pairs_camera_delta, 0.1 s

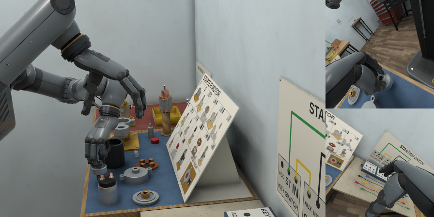R -106 1 913, 5 95 31, 100 -2 -7, 96, tips 17 -13 122, 29 106 124, 6 107 125, -18 107 121. L -194 158 1300, 5 95 30, 39 -29 87, 15, tips 17 -32 123, 25 -64 125, 6 -63 124, -13 -40 59. Base. Camera 1461, -5 -95 -31

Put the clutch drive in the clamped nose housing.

R: position x=-1 y=+0 z=+0 | L: position x=-1 y=-43 z=-4 rotation rx=+0.0 ry=-0.5 rz=-0.1 grip=-15 thumb thumb_x=+2 thumb_y=-17 thumb_z=-5 index index_x=-1 index_y=+10 index_z=-3 middle middle_x=+0 middle_y=+7 middle_z=-3 ring ring_x=+0 ring_y=-1 ring_z=-1
